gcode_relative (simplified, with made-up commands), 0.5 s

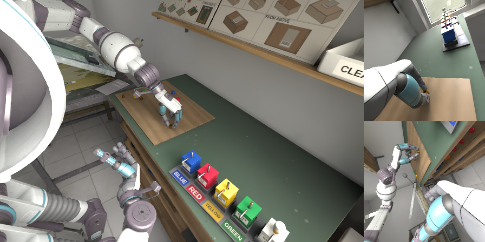R 224 25 907, -29 82 50, 51 57 -64, 119, tips 21 -14 152, 30 130 154, 6 130 154. L 528 132 811, 0 0 -100, -61 80 0, 1, tips 21 -42 153, 24 -72 155, 9 -54 90. Base. Camera 171 -463 1395, 45 63 -63, 83 -56 3

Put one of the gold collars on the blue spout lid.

T2 G91 G1 X-6.8 Y-25.5 Z40.4 A-0.6 B0.0 C-2.5 S0.3
T2 M100 (thumb) 0.0 -1.0 -1.0
T2 M100 (index) 0.2 1.2 -0.7
T2 M100 (middle) -0.1 -0.2 -5.9
